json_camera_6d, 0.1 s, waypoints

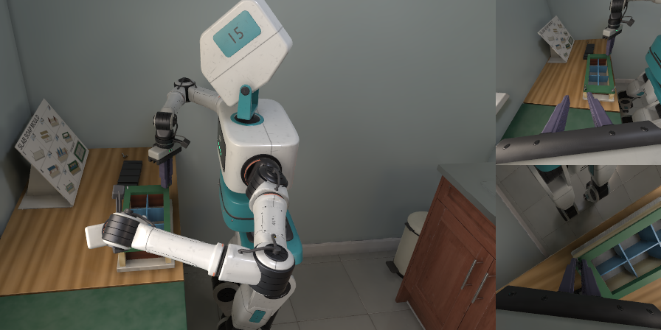R -306 68 1569, -7 85 52, -51 42 -75, 13. L -338 171 1051, -36 16 92, 91 -15 38, 44. Base. Camera 1004, 7 -85 -52
{"right": {"position": [-0.306, 0.068, 1.569], "rotation": [0.857, 0.322, -0.403, -0.510, 0.418, -0.751], "gripper": 0.013}, "left": {"position": [-0.338, 0.171, 1.051], "rotation": [-0.203, -0.975, 0.093, 0.911, -0.153, 0.383], "gripper": 0.044}, "base": [0.000, 0.000, 0.000]}

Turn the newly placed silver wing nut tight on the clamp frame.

{"right": {"position": [-0.306, 0.069, 1.569], "rotation": [0.565, 0.466, -0.680, -0.822, 0.246, -0.514], "gripper": 0.000}, "left": {"position": [-0.338, 0.171, 1.051], "rotation": [-0.203, -0.975, 0.093, 0.911, -0.153, 0.383], "gripper": 0.044}, "base": [0.000, 0.000, 0.000]}
